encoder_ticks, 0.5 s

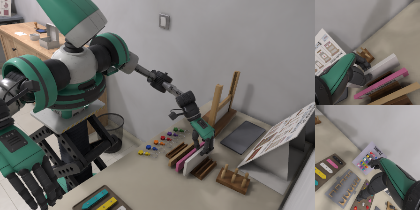R joints 10 75 39 115 80 -98 15, 415 -435 316, 0 0 -100, 100 0 0, 96, tips 15 -12 123, 21 106 124, 4 106 125, -13 107 122, -28 104 102. L joints 54 38 -48 103 35 -72 36, 592 132 82, 8 -2 -100, -98 19 -8, 6, tips 15 -35 124, 24 -56 125, 6 -56 125, -10 -40 60, -21 -40 55. Torso joints 227. Base. Camera 793 -609 738, -42 74 -52, 85 53 6
2163,2901,2490,3357,2958,938,2222,96,15,-12,123,21,106,124,4,106,125,-13,107,122,-28,104,102,2665,2484,1507,3216,2441,1228,2461,6,15,-35,124,24,-56,125,6,-56,125,-10,-40,60,-21,-40,55,227,0,0,2048

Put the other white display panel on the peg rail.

2163,2900,2490,3357,2958,937,2222,96,15,-12,123,21,106,124,4,106,125,-13,107,122,-28,104,102,2740,2510,1553,3219,2519,1132,2408,0,17,-52,118,22,-48,122,6,-47,121,-10,-42,56,-22,-41,51,228,0,0,2048
